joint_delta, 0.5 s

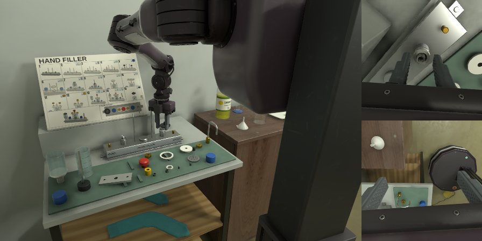R joints 152 58 -146 115 -79 26 -151, 420 -333 362, -1 0 -100, -96 -26 1, 110. L joints 82 19 -112 60 -65 5 91, 571 154 86, 0 1 -100, -68 -73 0, 35. Torso joints 840. Camera -404 382 531, 88 -28 -39, -31 -95 1

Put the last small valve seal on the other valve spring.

R497501499501503497501500 L547621501748485437544507 T503
